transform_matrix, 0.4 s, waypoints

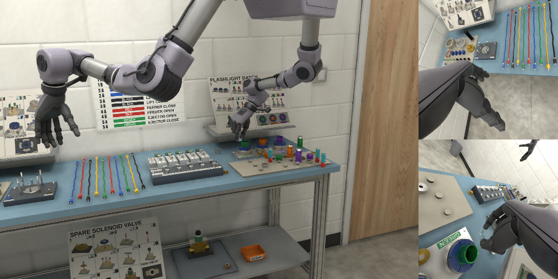R 409 -349 962, 21 1 -98, 15 99 4, 12, tips 14 28 124, 22 64 125, 5 44 65, -12 41 58, -28 39 53. L 491 451 1141, -37 -5 -93, -93 -7 37, 96, tips 15 12 123, 26 -105 124, 5 -106 125, -16 -106 122, -40 -102 103. Base. Camera -441 945 1402, 60 -75 -28, -79 -61 -3
right matrix: -0.965 0.152 0.214 0.409 0.157 0.988 0.007 -0.349 -0.210 0.040 -0.977 0.962; gripper: 0.012; thumb: 0.014 0.028 0.124; index: 0.022 0.064 0.125; middle: 0.005 0.044 0.065; ring: -0.012 0.041 0.058; little: -0.028 0.039 0.053
left matrix: 0.086 -0.926 -0.366 0.491 -0.996 -0.073 -0.048 0.451 0.018 0.369 -0.929 1.141; gripper: 0.096; thumb: 0.015 0.012 0.123; index: 0.026 -0.105 0.124; middle: 0.005 -0.106 0.125; ring: -0.016 -0.106 0.122; little: -0.040 -0.102 0.103
base: 0.000 0.000 0.000

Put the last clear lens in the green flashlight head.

right matrix: -0.978 -0.002 0.208 0.403 0.007 0.999 0.041 -0.388 -0.208 0.041 -0.977 0.956; gripper: 0.000; thumb: 0.016 0.036 0.122; index: 0.021 0.056 0.123; middle: 0.005 0.045 0.063; ring: -0.012 0.042 0.057; little: -0.027 0.040 0.052
left matrix: 0.084 -0.928 -0.363 0.492 -0.996 -0.073 -0.045 0.451 0.016 0.365 -0.931 1.142
